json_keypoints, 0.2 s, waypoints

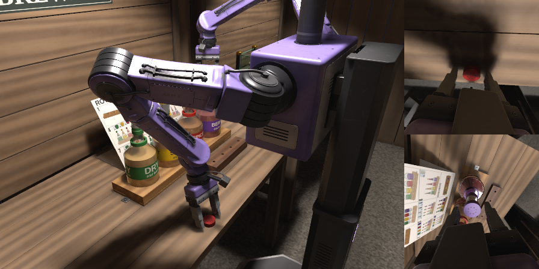R 508 -214 302, 0 0 -100, -85 -52 0, 59. L 207 223 22, -26 4 -97, -14 -99 0, 63. Base. Camera -190 795 671, 52 -72 -46, -81 -58 -1
{"right": {"points": [508.4, -214.3, 422.0, 541.3, -193.3, 301.9, 474.4, -234.4, 302.1]}, "left": {"points": [238.0, 218.5, 137.5, 201.2, 181.9, 21.5, 212.7, 264.4, 21.8]}, "base": [0.0, 0.0, 0.000]}

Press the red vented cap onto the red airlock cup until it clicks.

{"right": {"points": [507.5, -213.8, 435.0, 541.3, -193.3, 315.0, 474.4, -234.4, 314.9]}, "left": {"points": [237.7, 218.5, 130.4, 201.4, 181.8, 14.4, 212.8, 264.4, 14.6]}, "base": [0.0, 0.0, 0.001]}
